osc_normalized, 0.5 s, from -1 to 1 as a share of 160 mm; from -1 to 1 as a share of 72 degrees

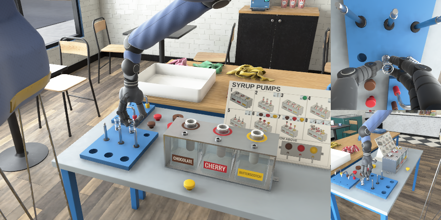R 655 -193 74, 0 5 -100, 14 99 5, 14, tips 0 -19 175, 15 17 178, -15 17 178. Base. Camera -485 -648 727, 87 23 -44, 24 -97 -2

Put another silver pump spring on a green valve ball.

[-0.082, -0.262, 0.497, 0.000, 0.000, 0.000, 1.00, 0.000, 0.000, 0.000, 0.000, 0.000, 0.000, 0.000, 0.000, 0.000, 0.000, 0.000, 0.000]
